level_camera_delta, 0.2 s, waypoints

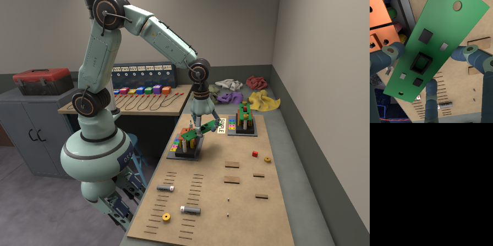R 39 458 726, 2 100 0, 57 -1 -82, 63, tips 0 -47 147, 31 18 146, -31 18 146. Base. Camera 1455, -5 50 87, 100 9 0

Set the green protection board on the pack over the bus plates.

R464494544500445501485t500516498i497489498m504490498 B500500500
